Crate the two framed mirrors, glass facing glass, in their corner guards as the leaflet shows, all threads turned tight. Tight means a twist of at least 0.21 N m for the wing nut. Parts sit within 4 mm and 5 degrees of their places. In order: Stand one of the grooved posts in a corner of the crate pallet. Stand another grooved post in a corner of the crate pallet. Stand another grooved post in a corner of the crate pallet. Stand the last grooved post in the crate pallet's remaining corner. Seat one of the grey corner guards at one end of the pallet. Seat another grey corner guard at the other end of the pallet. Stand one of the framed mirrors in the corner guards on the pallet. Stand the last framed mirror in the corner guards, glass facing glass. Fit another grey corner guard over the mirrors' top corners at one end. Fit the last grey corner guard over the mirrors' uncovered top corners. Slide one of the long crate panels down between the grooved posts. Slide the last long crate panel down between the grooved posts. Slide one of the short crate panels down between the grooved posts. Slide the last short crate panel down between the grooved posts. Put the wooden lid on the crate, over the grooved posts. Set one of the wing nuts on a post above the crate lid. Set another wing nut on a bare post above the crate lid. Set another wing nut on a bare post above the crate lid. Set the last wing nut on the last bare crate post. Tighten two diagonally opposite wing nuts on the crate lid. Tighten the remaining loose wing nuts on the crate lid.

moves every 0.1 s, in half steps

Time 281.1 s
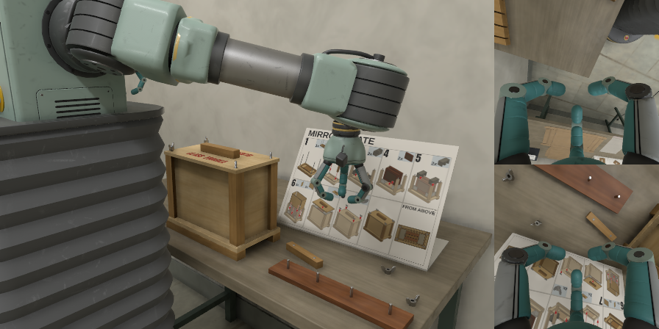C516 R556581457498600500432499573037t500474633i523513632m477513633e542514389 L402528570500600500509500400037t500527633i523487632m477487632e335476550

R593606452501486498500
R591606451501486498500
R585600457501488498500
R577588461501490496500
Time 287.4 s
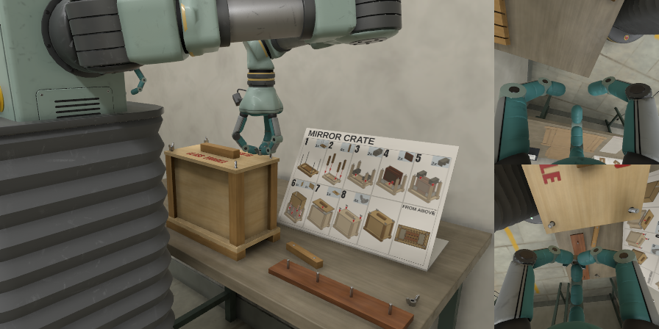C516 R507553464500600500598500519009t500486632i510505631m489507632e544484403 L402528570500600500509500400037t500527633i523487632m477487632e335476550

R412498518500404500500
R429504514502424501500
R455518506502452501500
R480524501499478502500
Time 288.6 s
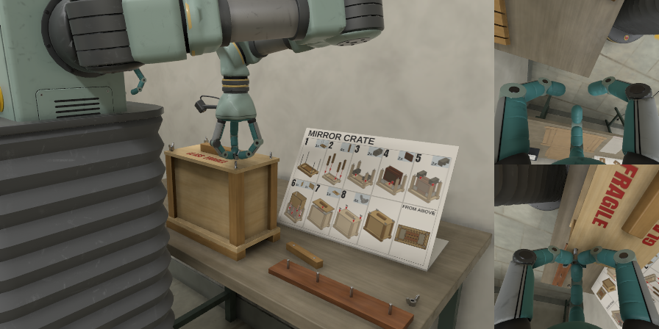C516 R495556466500600500580500560010t500485632i510505632m489507632e542484415 L402528570500600500509500400037t500527633i523487632m477487632e335476550

R502500494
hold
hold
hold
R501498498
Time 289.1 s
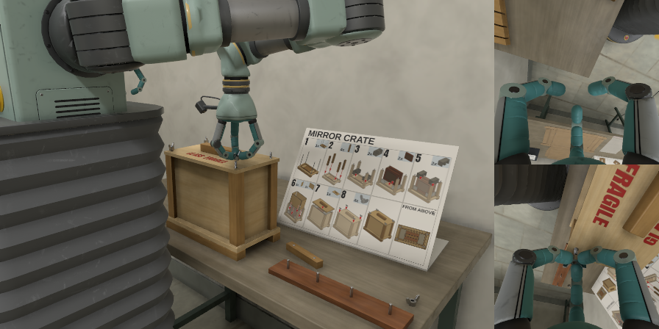C516 R495556466500600500580500560010t500485632i510505632m489507632e542484415 L402528570500600500509500400037t500527633i523487632m477487632e335476550

R498502499497500497500
R497506501493500495500
R497508501
R498510499
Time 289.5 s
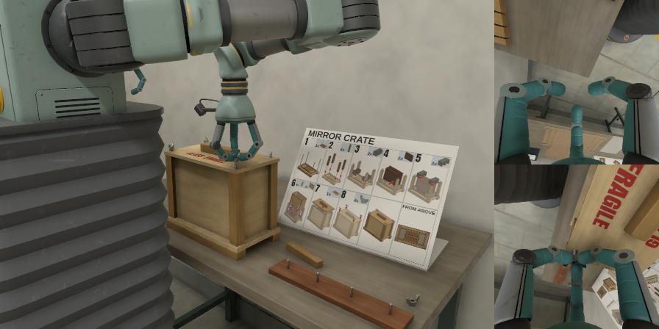C516 R495558467502600497580500560010t500485632i510505632m489507632e541484418 L402528570500600500509500400037t500527633i523487632m477487632e335476550

R499512497i499500499
R500512496
R500512496
R501510496
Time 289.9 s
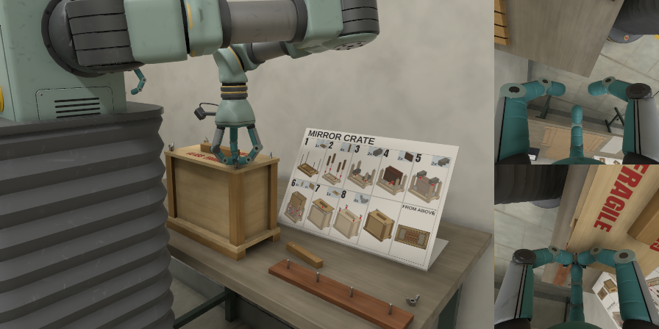C516 R495560466502600497580500560009t500486631i510505631m489507632e541485419 L402528570500600500509500400037t500527633i523487632m477487632e335476550

hold
R501496498
hold
hold
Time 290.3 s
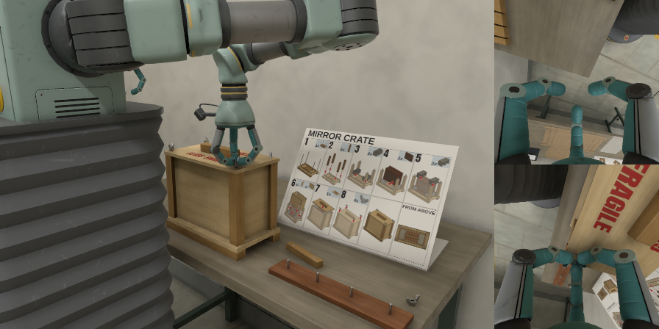C516 R495560467502600497580500560010t500485631i510504632m489506632e541485419 L402528570500600500509500400037t500527633i523487632m477487632e335476550

hold
hold
hold
R502500494500528500500
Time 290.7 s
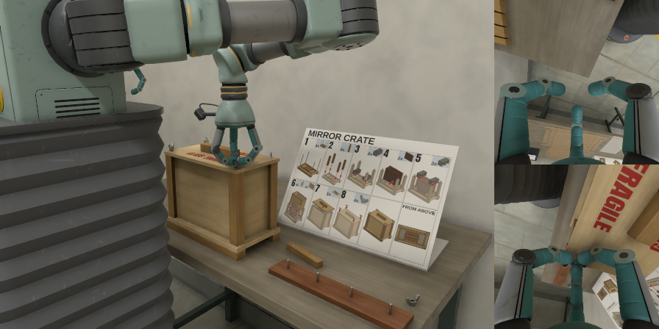C516 R495560467502600497580500559010t500485631i510504632m489506632e541485419 L402528570500600500509500400037t500527633i523487632m477487632e335476550

R502504494502560501500
R505504493502596501500
R505504493502618501500
R505500493500632500500
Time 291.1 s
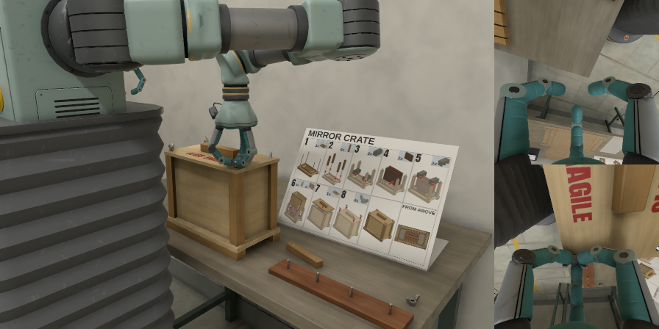C516 R495560466500600498600500505010t500485631i511504631m489506632e542490417 L402528570500600500509500400037t500527633i523487632m477487632e335476550

R503500493499638502500
R503500493499638502500
R501500492500638500500
R501500492500638500500
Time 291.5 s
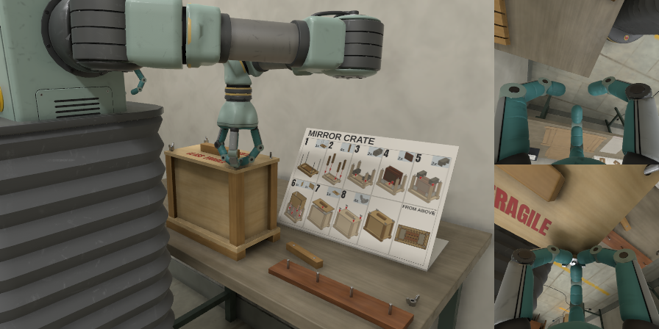C516 R495561466498600498570500429010t500484632i511504632m489506632e543497414 L402528570500600500509500400037t500527633i523487632m477487632e335476550

R499500491500638500500
R499500491500638500500t500504498m502496498
R498500493500638500500e495552490
R498500493500640500500
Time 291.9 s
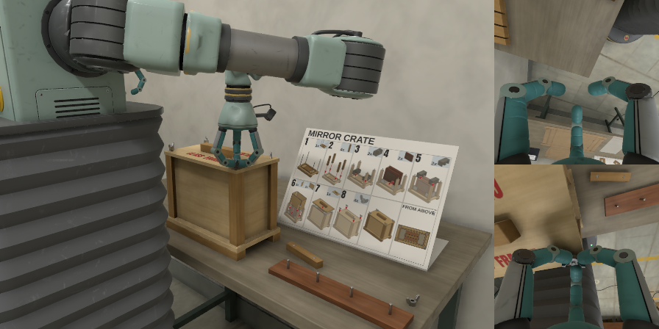C516 R495561465497600500494500400010t500484632i510504631m488506632e542505411 L402528570500600500509500400037t500527633i523487632m477487632e335476550

R498500495500640500500
R498500495500640500500
R495500496500638500500
R497500497500638500500
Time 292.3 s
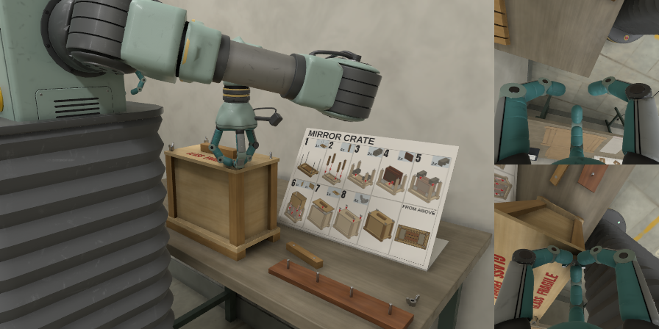C516 R494561465498600503421500439010t500485632i510504631m488506632e541514411 L402528570500600500509500400037t500527633i523487632m477487632e335476550

R497500497500638500500e483550511
R497500497500636500500
R496500499500634500500e488528515
R498500499500632500500e494504515
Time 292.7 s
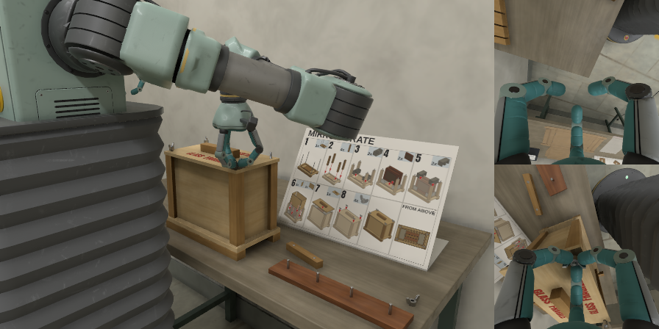C516 R494561465501600503402500517010t500486632i510505631m488507632e538521412 L402528570500600500509500400037t500527633i523487632m477487632e335476550

R500500500498632499500e501490515
R500498500500632500500e501486513
R500498500500632500500e497498514
R502498501500634500500
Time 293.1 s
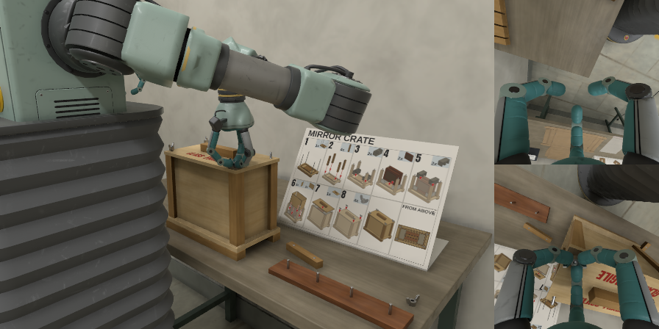C516 R494561466503600501445500583010t500486631i510505632m488507632e538520415 L402528570500600500509500400037t500527633i523487632m477487632e335476550

R503500499500634500500
R503500499500604500500
R501500498500558500500t500503498i497500498m503495498
hold
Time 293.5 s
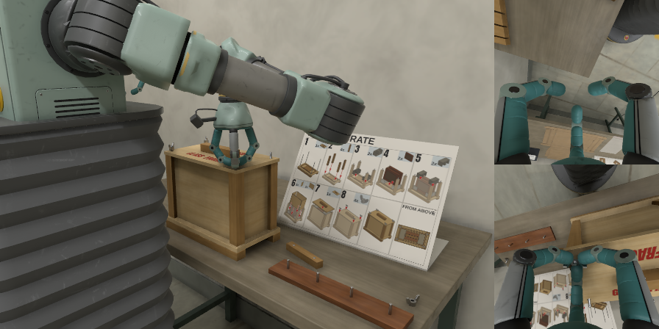C516 R494561466503600499497501600010t500486631i511505631m489507632e536524416 L402528570500600500509500400037t500527633i523487632m477487632e335476550

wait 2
Rt500502499i498500499m502497499
Rt500501500i499500500m501499500
R501498496t500499500i501501500m499500500
Rt500497500i502501500m498501500
Rt500496500i504502500m496501500
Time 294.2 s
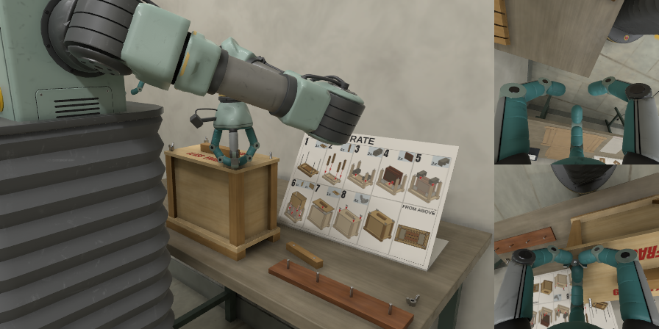C516 R494561466503600499498501600013t500484632i512505631m488508632e536524417 L402528570500600500509500400037t500527633i523487632m477487632e335476550

Rt500494500i506504500m494502500
Rt500488502i511508501m490505500
Rt500490501
Rt500495500
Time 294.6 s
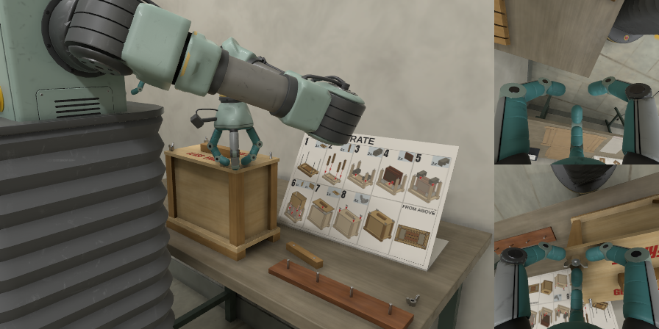C516 R494561466503600499498501600035t500473633i522512632m479512632e536524416 L402528570500600500509500400037t500527633i523487632m477487632e335476550

Ri502502501
Rt500501500
hold
R499492497
R500474496
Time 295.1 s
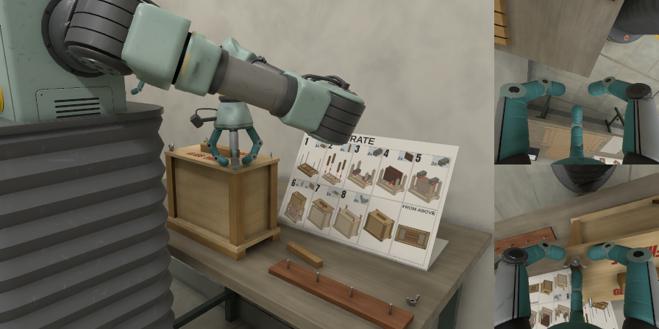C516 R494560466503600499498501600037t500474633i523513633m477513632e536524417 L402528570500600500509500400037t500527633i523487632m477487632e335476550

R505452493e516456502
R523434483502496501500e523438485
R550432470500494500500e530436454
R586450447499492502500e532448405
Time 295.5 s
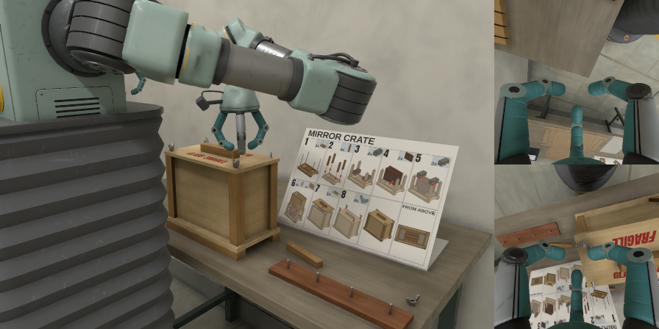C516 R499550463503600500495500600037t500474633i523513633m477513632e540515414 L402528570500600500509500400037t500527633i523487632m477487632e335476550

R615474433499490502500
R632490422499490502500
R633496420500488500500
R633500420500490500500
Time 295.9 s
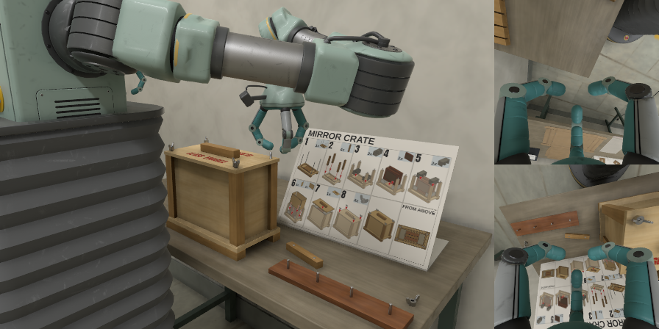C516 R522548450502600500489501599037t500474633i523513633m477513632e544508390 L402528570500600500509500400037t500527633i523487632m477487632e335476550

R632506424500490500500
R629520425500490500500
R624540427500488500500
R612568431500488500500
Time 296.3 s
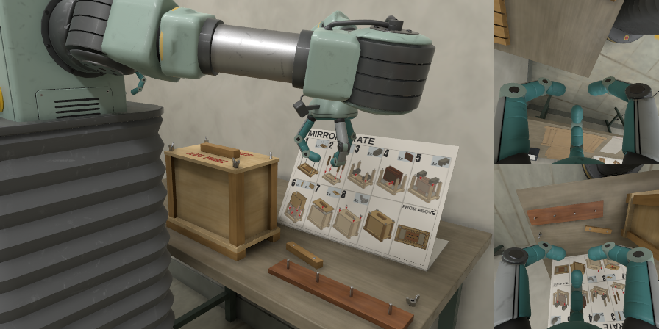C516 R545553437501600500482500598037t500474633i523513633m477513632e541505370 L402528570500600500509500400037t500527633i523487632m477487632e335477550

R600590440500488500500
R586610447500488500500
R578620453501490498500
R574626457501490498500
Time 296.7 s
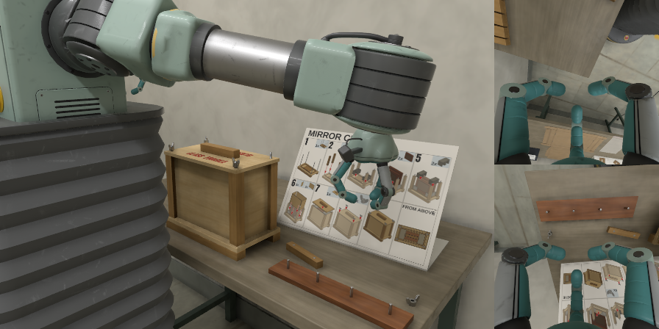C516 R561573428500600500475500597037t500474633i523513633m477513632e538510362 L402528570500600500509500400037t500527633i523487632m477487632e335476550

R571626459501490498500
R571626459501488498500
R569624460501490498500
R564614462500490500500
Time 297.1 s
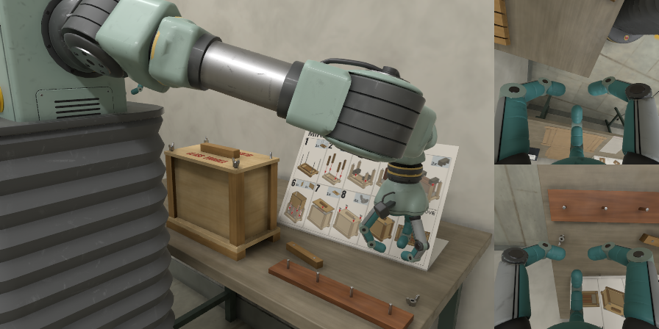C516 R574595421500600500469500595037t500474633i523513633m477513632e536518363 L402528570500600500509500400037t500527633i523487632m477487632e335476550

R553598469500492500500
R539572476
R525548486501496498500
R511522493
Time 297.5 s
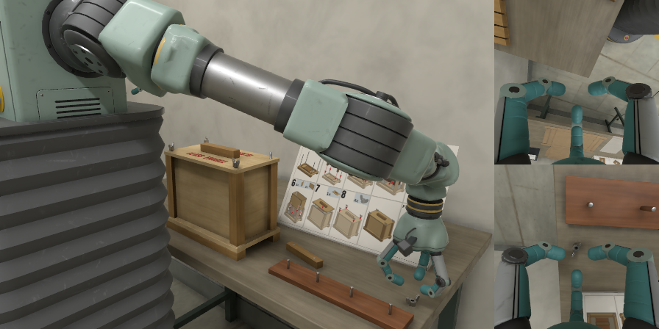C516 R581608416499600500466500594037t500474633i523513633m477513632e535524368 L402528570500600500509500400037t500527633i523487632m477487632e335476550

hold
hold
hold
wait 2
R497498501
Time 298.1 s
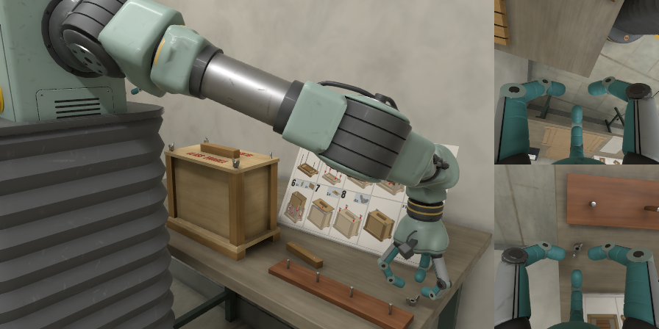C516 R581608416500600500465500594037t500474633i523513633m477513632e535525369 L402528570500600500509500400037t500527633i523487632m477487632e335476550

hold
hold
hold
R497518501t500502500i498499500m501499501
R497540501500498500500t500502499i497498498m502499499
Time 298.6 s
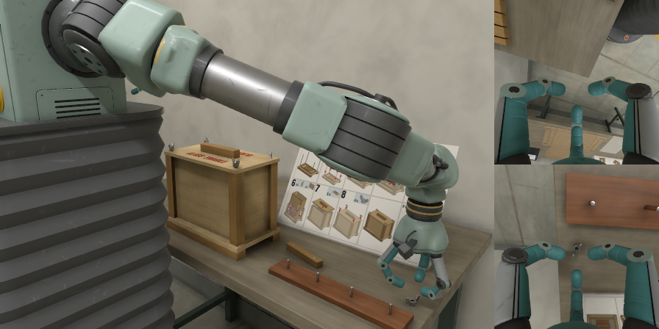C516 R581609417500600500465500594036t500474633i522513633m477513632e535526369 L402528570500600500509500400037t500527633i523487632m477487632e335476550

R498554499t500504498i495497497m504497498
R498548499t500501499i499499499m501499499
R498530499t500502499i497498499m503498499
Rt500499502i502501502m499501502
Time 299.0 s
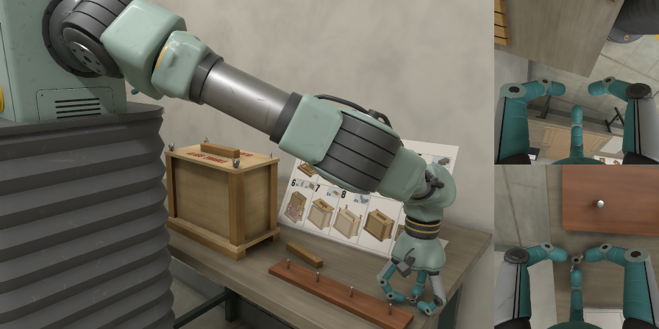C516 R581618417500600500465500593030t500477631i519511631m480511631e534530373 L402528570500600500509500400037t500527633i523487632m477487632e335476550

Rt500499501
hold
Rt500499501
R499498497t500504500i497498500m503498500
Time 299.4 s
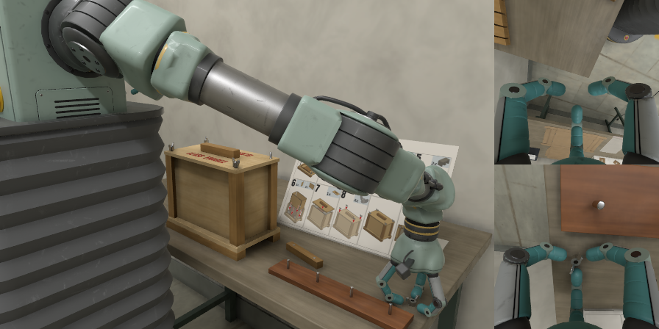C516 R581618417500600500465500594031t500476633i520512632m480512632e534531373 L402528570500600500509500400037t500527633i523487632m477487632e335476550

Rt500505500i496498500m504498500
R499496497t500505500
R496478500500496500500t500504500i496498500m504498500
R494456504500488500500t500503500i496498500m504498500
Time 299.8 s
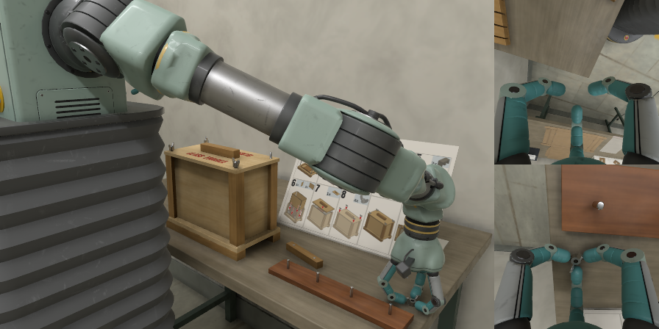C516 R581616417500600500463500593021t500482632i516509632m484509632e534530372 L402528570500600500509500400037t500527633i523487632m477487632e335476550

R484430515500462500500t500503500i496498500m504497500
R473418526500436500500t500504500i496497500m504497500
R465408536500412500500t500504500i496497500m504497500
R461404541500402500500t500504500i496497500m504498500
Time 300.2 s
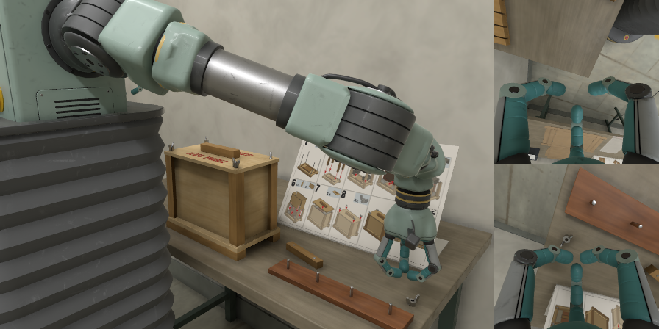C516 R577602422500600500430500571011t500486632i512506633m489506633e536523368 L402528570500600500509500400037t500527633i523487632m477487632e335476550

R458402544500396500500t500504500i496498500m504498500
R458402544499394502500t500504500i496498500m504498500
R456402543499394502500t500504500i496498500m504498500
R458402544501394503500t500505500i496498500m504498500
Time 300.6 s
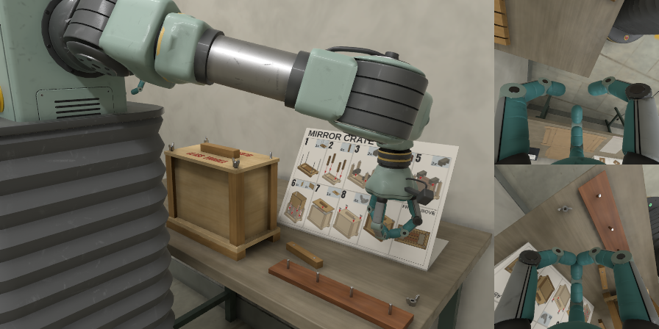C516 R570585430500600500401500515001t500491633i507504633m493504633e539514368 L402528570500600500509500400037t500527633i523487632m477487632e335476550

R458402544502394501500t500505500i496498500m504498500
R458402544500394500500t500501500i499499499m501499499
R456404543500394500500t500503498i495497497m504497497
R455406545499394502500m505497496
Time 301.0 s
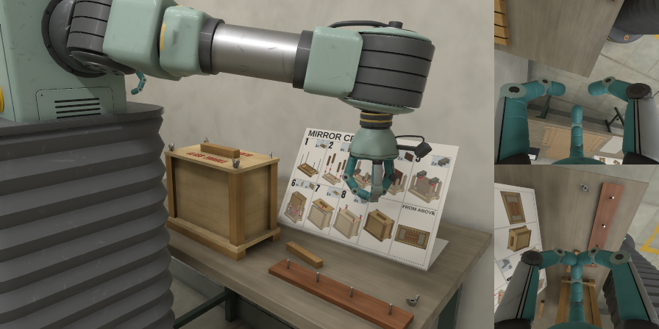C516 R562568438500600500412501452000t500492633i507504634m493504633e541506370 L402528570500600500509500400037t500527633i523487632m477487632e335476550

R452414548499394502500m505497497
R450424554500394500500
R444440558500394500500
R440452563500394500500
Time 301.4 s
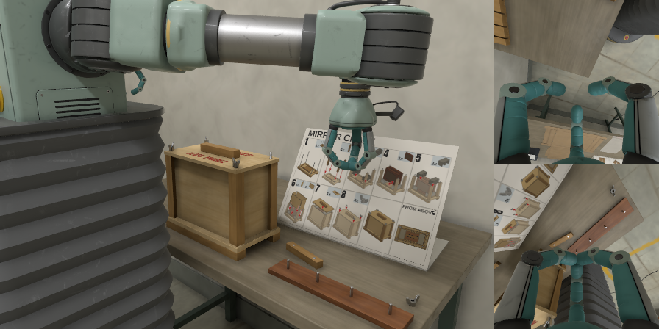C516 R553556448500600500460500409000t500492633i507504634m493504634e543498376 L402528570500600500509500400037t500527633i523487632m477487632e335476550

R433466569500394500500
R429478574500394500500
R426488577500394500500
R425494580500394500500
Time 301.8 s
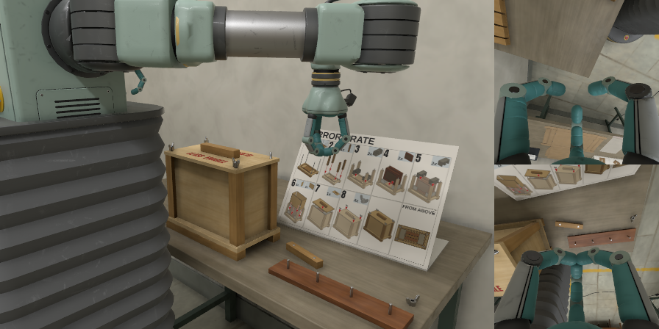C516 R541553461500600500523500403000t500492633i507504634m493504634e545494389 L402528570500600500509500400037t500527633i523487632m477487632e335476550

R423496580500394500500
R422498582502394501500
R422496582501394503500
R425498580502396501500
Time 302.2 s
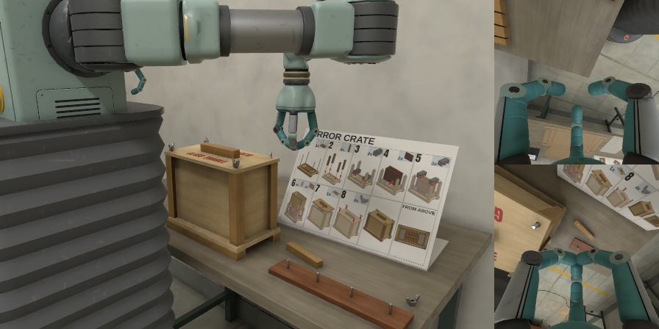C516 R527552476500600500578500437000t500492633i507504634m493504634e544492405 L402528570500600500509500400037t500527633i523487632m477487632e335476550

R429496576500400500500
R437500566500412500500
R455510545500438500500
R474522522502466501500
